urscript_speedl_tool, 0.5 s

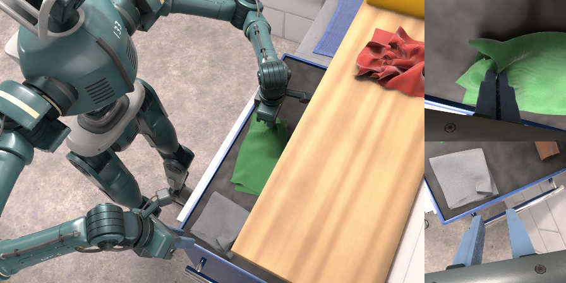R -159 836 255, 49 86 13, 70 -30 -64, 27. L 54 991 630, -1 100 0, -41 0 -91, 2. Base. Camera 1417, -10 86 50, 99 12 0

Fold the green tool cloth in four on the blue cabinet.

speedl(in_tool([0.000, 0.000, 0.000, 0.00, 0.00, 0.00]), a=5) # right
rq_move(192) # right
speedl(in_tool([0.000, -0.003, 0.007, 0.00, 0.01, 0.00]), a=5) # left
rq_move(255) # left
set_base([0.000, 0.000, 0.000])
